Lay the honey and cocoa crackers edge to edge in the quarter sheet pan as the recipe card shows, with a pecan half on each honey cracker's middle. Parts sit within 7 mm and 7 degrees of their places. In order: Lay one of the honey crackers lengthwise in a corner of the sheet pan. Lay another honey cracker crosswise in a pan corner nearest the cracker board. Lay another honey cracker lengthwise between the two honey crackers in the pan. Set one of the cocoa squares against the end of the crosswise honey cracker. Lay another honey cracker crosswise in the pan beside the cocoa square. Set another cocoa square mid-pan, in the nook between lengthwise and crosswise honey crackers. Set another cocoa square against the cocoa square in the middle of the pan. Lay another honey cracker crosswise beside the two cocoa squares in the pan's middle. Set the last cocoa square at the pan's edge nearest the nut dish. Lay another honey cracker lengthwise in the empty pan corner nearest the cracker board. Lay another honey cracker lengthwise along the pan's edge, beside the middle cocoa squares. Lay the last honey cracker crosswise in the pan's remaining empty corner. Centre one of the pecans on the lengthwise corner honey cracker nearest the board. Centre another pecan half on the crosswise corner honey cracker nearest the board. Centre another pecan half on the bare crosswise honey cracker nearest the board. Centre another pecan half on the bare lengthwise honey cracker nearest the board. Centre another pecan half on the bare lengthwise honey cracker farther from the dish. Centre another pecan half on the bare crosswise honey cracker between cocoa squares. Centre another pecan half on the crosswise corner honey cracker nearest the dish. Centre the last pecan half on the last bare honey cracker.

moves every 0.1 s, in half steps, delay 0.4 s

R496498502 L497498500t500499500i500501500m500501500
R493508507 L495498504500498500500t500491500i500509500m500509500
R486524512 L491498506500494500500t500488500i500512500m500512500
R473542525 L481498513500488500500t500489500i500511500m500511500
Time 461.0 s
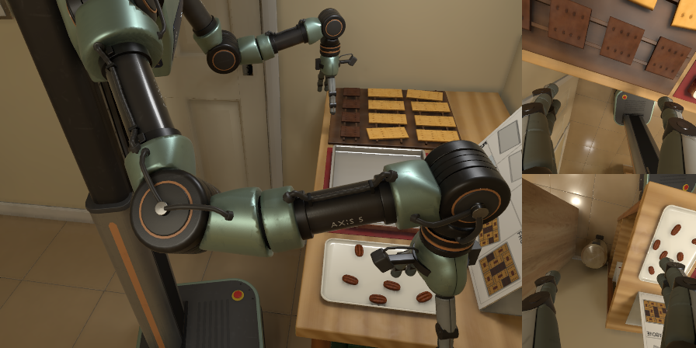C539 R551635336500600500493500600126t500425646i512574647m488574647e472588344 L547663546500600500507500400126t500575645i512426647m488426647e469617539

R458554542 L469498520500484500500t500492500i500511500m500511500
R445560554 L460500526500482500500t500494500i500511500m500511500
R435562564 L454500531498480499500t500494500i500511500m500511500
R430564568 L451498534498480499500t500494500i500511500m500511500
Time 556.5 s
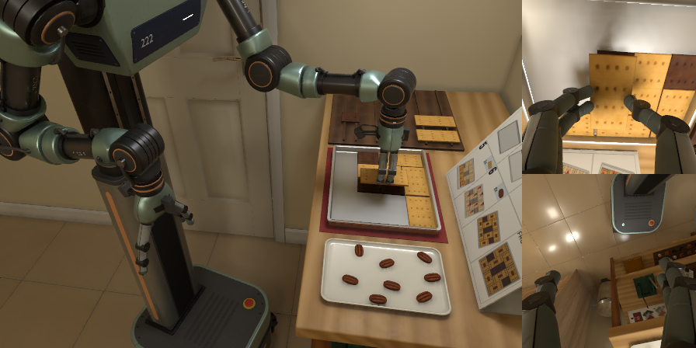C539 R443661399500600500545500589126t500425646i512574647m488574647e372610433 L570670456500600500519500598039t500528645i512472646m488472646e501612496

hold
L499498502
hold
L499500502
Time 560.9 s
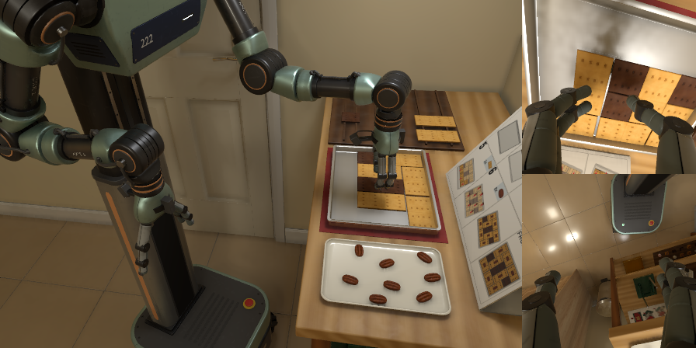C539 R443661399500600500545500589126t500425646i512574647m488574647e371610433 L567669456500600500498500600046t500532645i512469646m488469646e498613493

L499500598502462501500
L498498596500462500500
L498498596500462500500
L498498596500462500500
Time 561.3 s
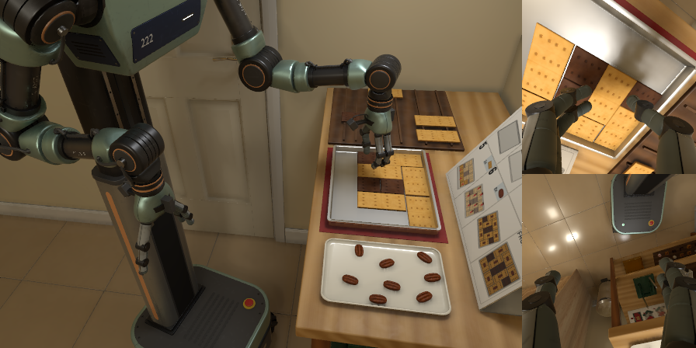C539 R443661400500600500545500589126t500425646i512574647m488574647e371610433 L567669476500600500469500595046t500532645i512469646m488469646e496618509

L498498599500460500500
L498498599500460500500
L498498596500462500500
L498498596500462500500
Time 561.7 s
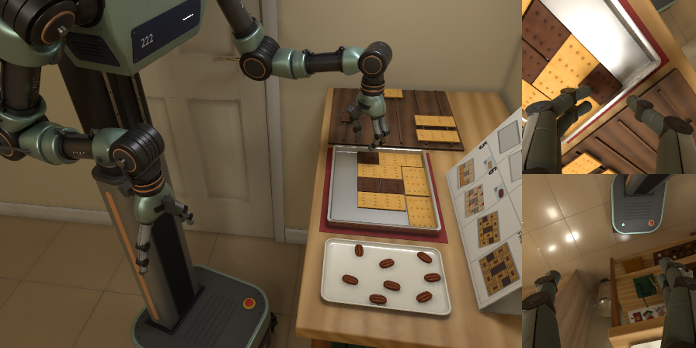C539 R443661400500600500545500589126t500425646i512574647m488574647e372610433 L567669497500600500444500583046t500532645i512469646m488469646e496619528

L498500596500462500500
L498500596500460500500
L499500592500460500500
L498502586500462500500
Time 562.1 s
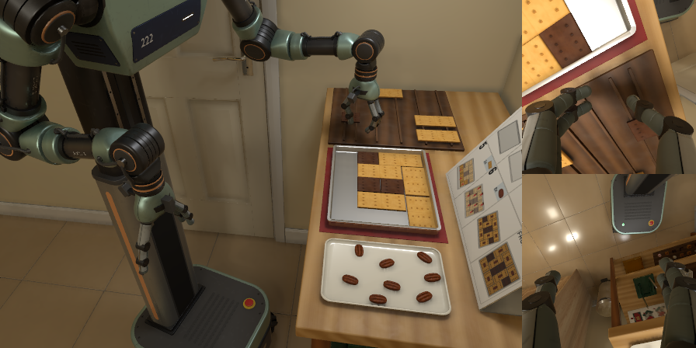C539 R443661400500600500545500589126t500425646i512574647m488574647e372610433 L567669517500600500423500564046t500532645i512469646m488469646e496614549

L497502574500464500500
L497500552500468500500
L499498533500476500500
hold
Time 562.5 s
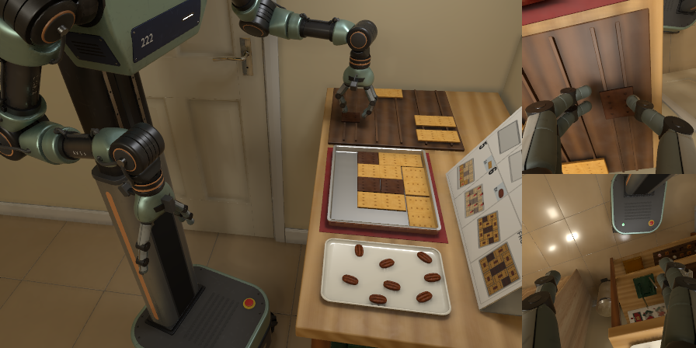C539 R443661400500600500545500589126t500425646i512574647m488574647e372610433 L567669538500600500408500539046t500532645i512469646m488469646e495603568

L498498503
hold
hold
hold
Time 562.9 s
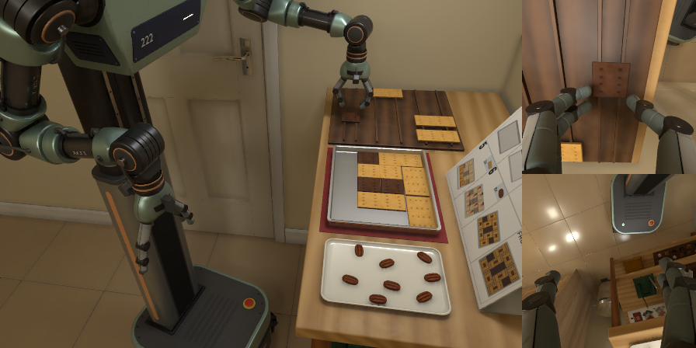C539 R443661400500600500545500589126t500425646i512574647m488574647e372610433 L567670548500600499402500519046t500532645i512469646m488469646e495595577

hold
hold
L498498496
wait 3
L496506482
L493514465
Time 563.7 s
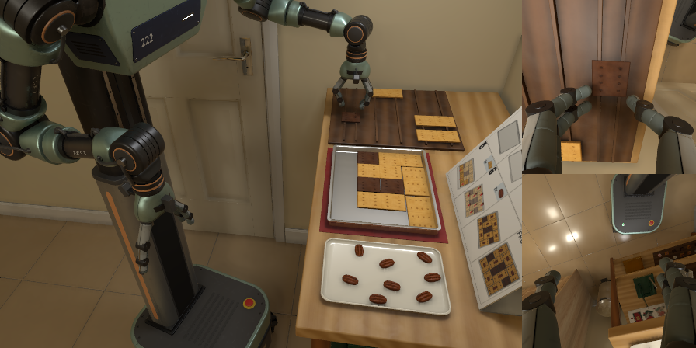C539 R443661400500600500545500589126t500425646i512574647m488574647e372610433 L567670548500600500402500519046t500532645i512469646m488469646e495595577

L492518470
L496516488
L497518498
L499518502
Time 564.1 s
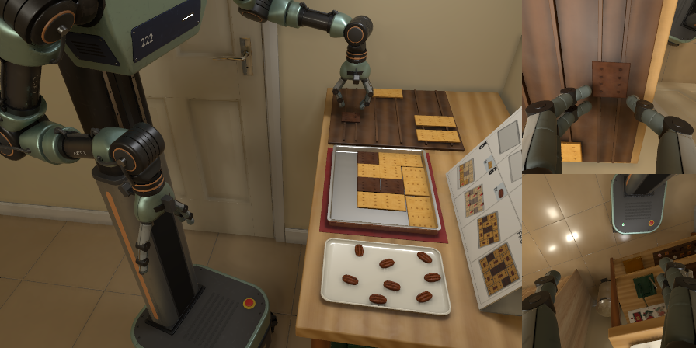C539 R443661400500600500545500589126t500425646i512574647m488574647e372610433 L567670547500600500402500519046t500532645i512469646m488469646e495596576

hold
L498502499
hold
Lt500492500i500508500m500508500
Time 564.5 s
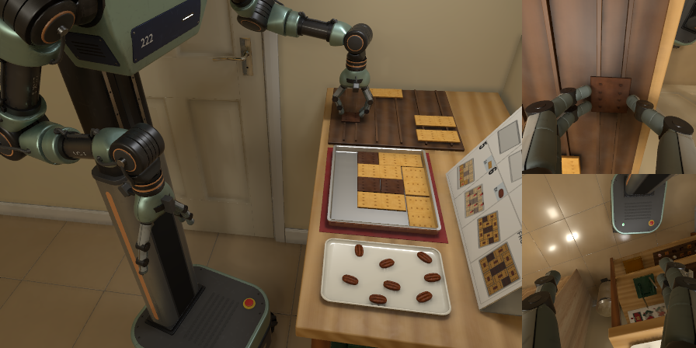C539 R443661400500600500545500589126t500425646i512574647m488574647e372610433 L566674543500600500402500519046t500532645i512469646m488469646e494601572

Lt500498500i500501500m500501500
Lt500495499i500504499m500504499
Lt500494498i500504499m500504499
Lt500494499
hold
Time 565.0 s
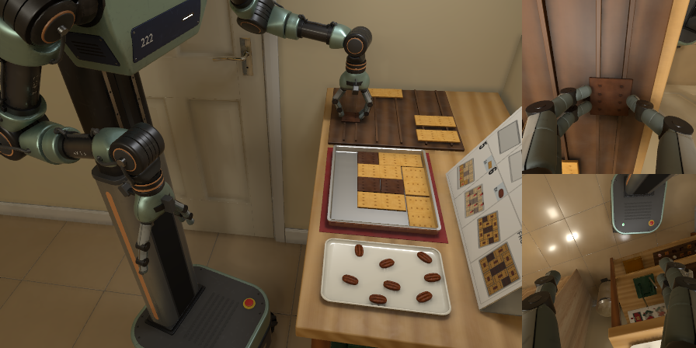C539 R443661400500600500545500589126t500425646i512574647m488574647e372610433 L566676543500600500402500519043t500531645i512471646m488471646e494602571

hold
L498490499
L500482497
L498474489
L499470474
L500470451
L503476426
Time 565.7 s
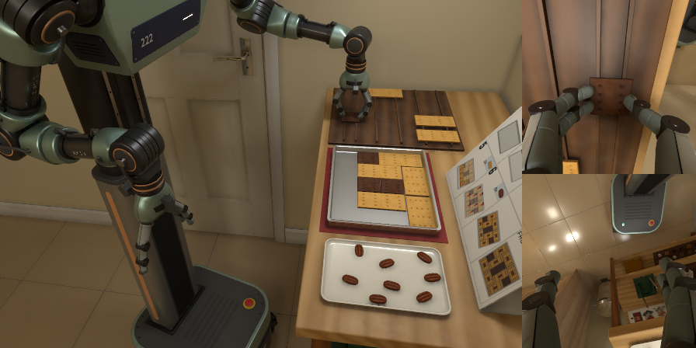C539 R443661400500600500545500589126t500425646i512574647m488574647e372610433 L566675543500600500402500519039t500528645i512472646m488472646e494601571

L504486407
L504494395
L503498389
L503498392
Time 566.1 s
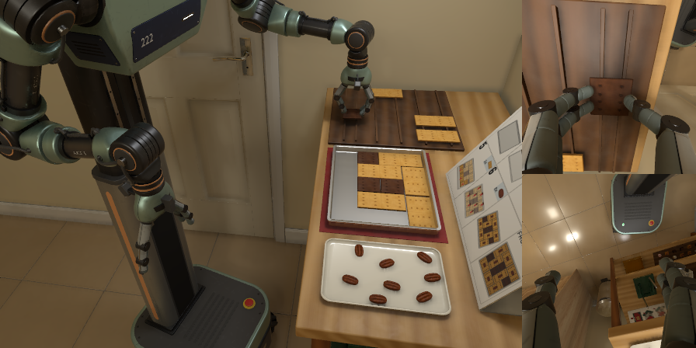C539 R443661400500600500545500589126t500425646i512574647m488574647e372610433 L567670538500600500402500519039t500528645i512472646m488472646e495602570

L504498390
L505498393
L504498390
L502496394
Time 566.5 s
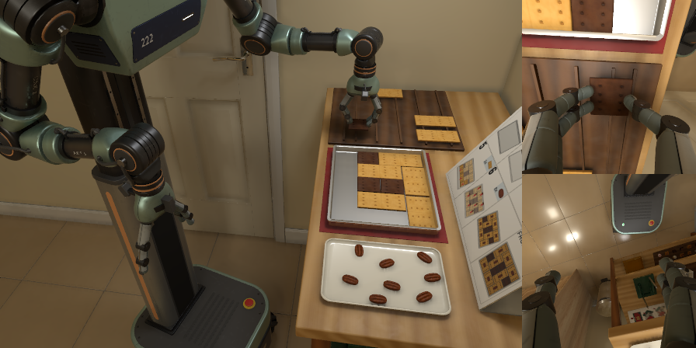C539 R443661400500600500545500589126t500425646i512574647m488574647e372610433 L568669517500600500402500519039t500528645i512472646m488472646e496613551

L502498394501500498500
L504498395
L504498390
L504498395
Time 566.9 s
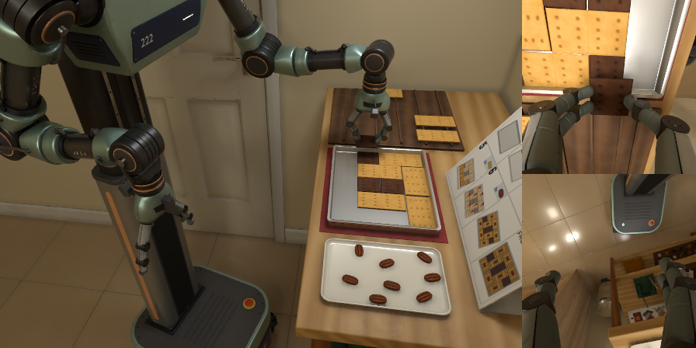C539 R443661400500600500545500589126t500425646i512574647m488574647e372610433 L569669494500600500402500519039t500528645i512472646m488472646e498618527

L504498395
L505500393
L504504395
L504506395
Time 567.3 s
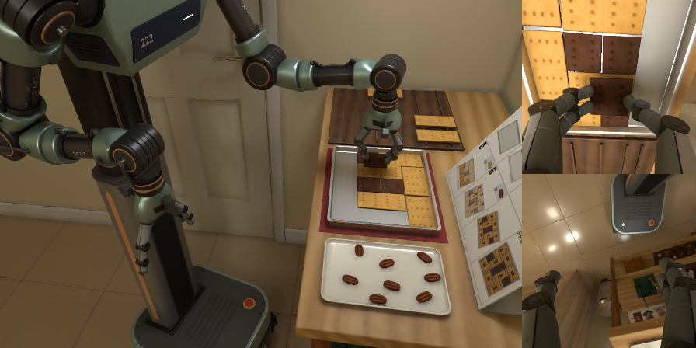C539 R443661399500600500545500589126t500425646i512574647m488574647e372610433 L570669471500600500402500519039t500528645i512472646m488472646e499616506

L503506406
L503506419
L502506442
L499502467
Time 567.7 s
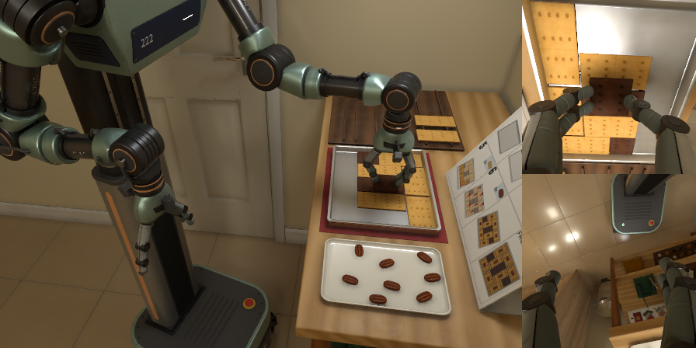C539 R443661399500600500545500589126t500425646i512574647m488574647e372610433 L571669448500600501402500519039t500528645i512472646m488472646e503608489

L499500487
hold
L498498503
hold
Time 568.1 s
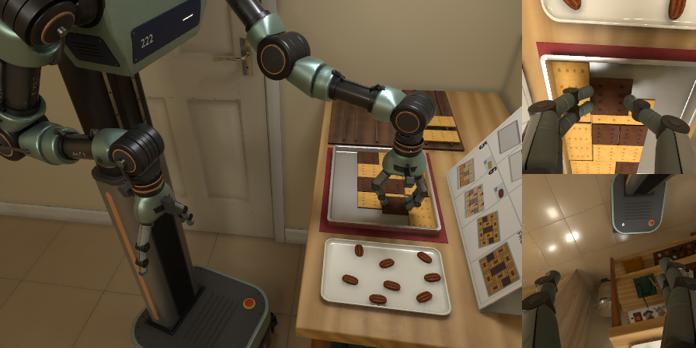C539 R443661399500600500545500589126t500425646i512574647m488574647e371610434 L572671431500600501402500519039t500528645i512472646m488472646e511596478

hold
hold
hold
L499498504
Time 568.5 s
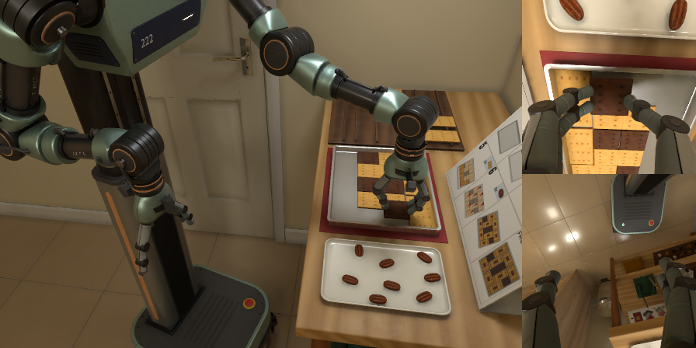C539 R443661399500600500545500589126t500425646i512574647m488574647e371610433 L572671429500600500402500519039t500528645i512472646m488472646e512594477

hold
hold
L498498503
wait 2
L498506499
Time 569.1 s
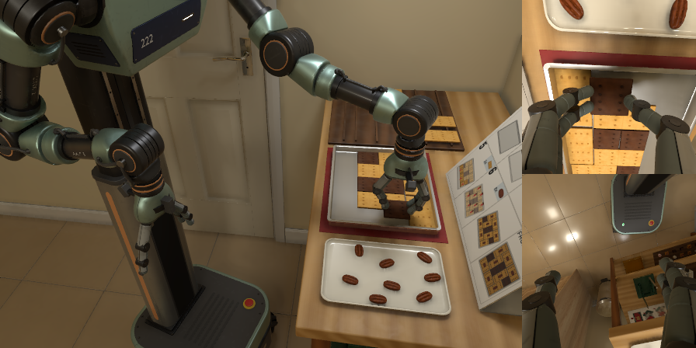C539 R443661399500600500545500589126t500425646i512574647m488574647e371610433 L573671429500600500402500519039t500528645i512472646m488472646e512594477

L498512496
L500516497
L498518499
L497518500
L497514500
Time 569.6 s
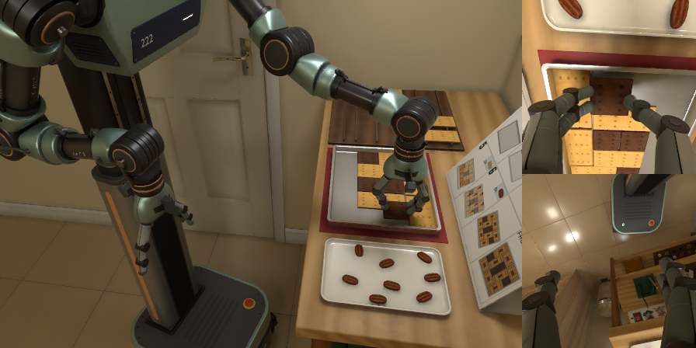C539 R443661399500600500545500589126t500425646i512574647m488574647e371610433 L572673429500600500402500519039t500528645i512472646m488472646e512594477

L499510502
L499504502
L499502502
L499500502
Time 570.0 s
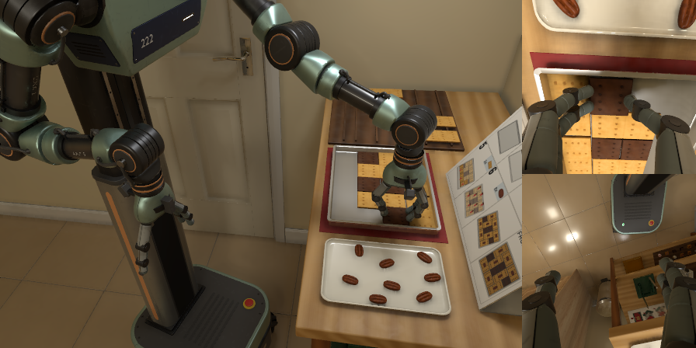C539 R443661399500600500545500589126t500425646i512574647m488574647e371610433 L572677428500600500402500519039t500528645i512472646m488472646e515591476

Lt500497499i500503500m500503500
Lt500501500i500499500m500499500
Lt500503500i500497500m500497500
Lt500504500
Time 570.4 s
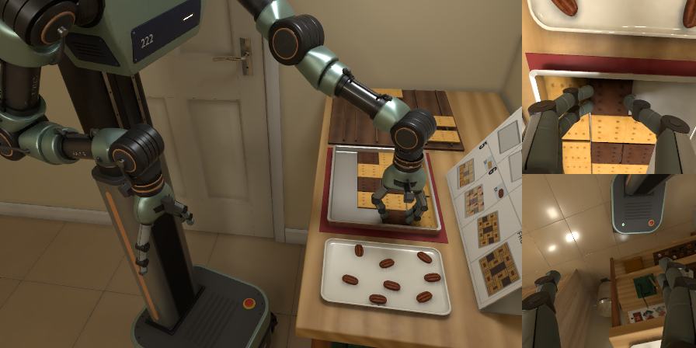C539 R443661399500600500545500589126t500425646i512574647m488574647e371610433 L573678428500600500402500519039t500528645i512472646m488472646e517587475

Lt500503500
hold
L499492502
L499488502
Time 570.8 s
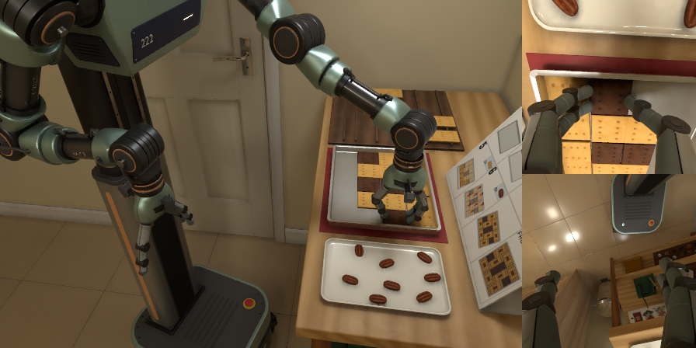C539 R443661399500600500545500589126t500425646i512574647m488574647e371610433 L573678428500600500402500519042t500530645i512471646m488471646e517587475

L496490502
hold
L498496503
hold
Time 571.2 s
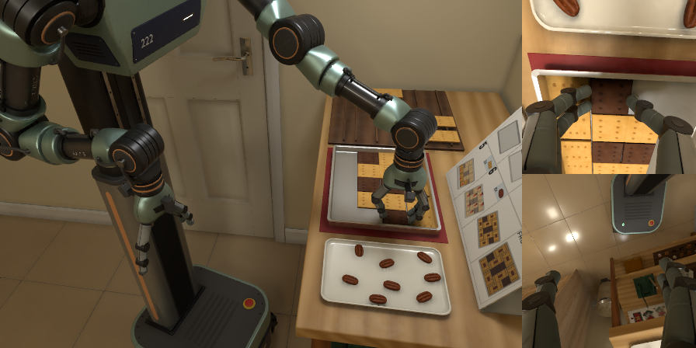C539 R443661399500600500545500589126t500425646i512574647m488574647e371610433 L573677428500600500402500519045t500532645i512469646m488469646e517587475

hold
L499488502
L499478504500498500500
L499472512500492500500
L501468526500484500500
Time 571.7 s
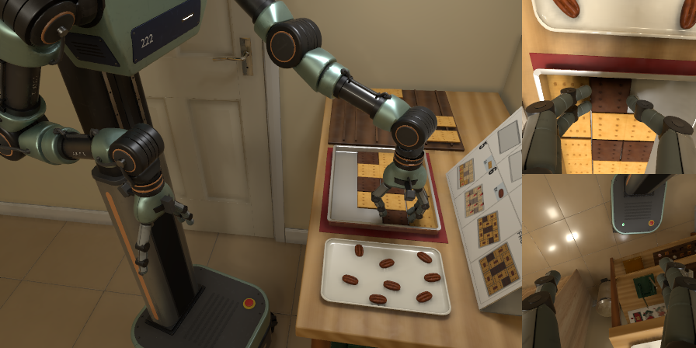C539 R443661399500600500545500589126t500425646i512574647m488574647e371610433 L573677428500600500402500519046t500532645i512469646m488469646e516589476

L507468552500474500500
L512474577500466500500
L515486596500462500500
L518494606500462500500
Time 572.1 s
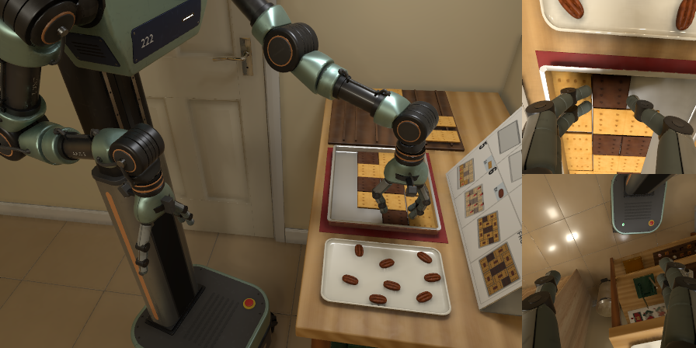C539 R443661399500600500545500589126t500425646i512574647m488574647e371610433 L573673429500600500401500517046t500532645i512469646m488469646e513593477

L520498610500462500500
L519498609500464500500
L519500612500462500500
L519498612500462500500
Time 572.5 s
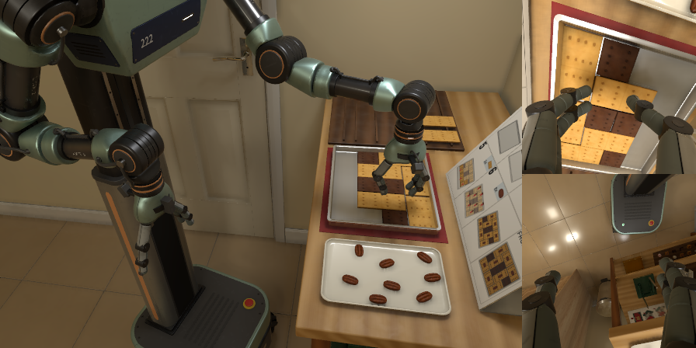C539 R443661399500600500545500589126t500425646i512574647m488574647e371610433 L575668443500600500400500495046t500532645i512469646m488469646e508603486

L520498607500464500500
L518498606500464500500
L519500612502462501500
L519498612500462500500
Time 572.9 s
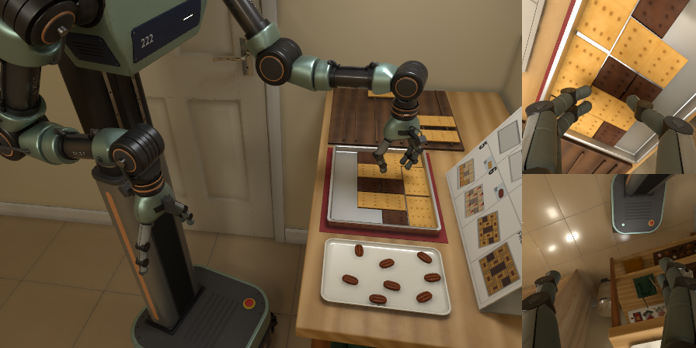C539 R443661399500600500545500589126t500425646i512574647m488574647e371610433 L580669466500600500405500468046t500532645i512469646m488469646e508610501

L519498609500462500500
L519498609500462500500
L519498609500462500500
L518498606500464500500
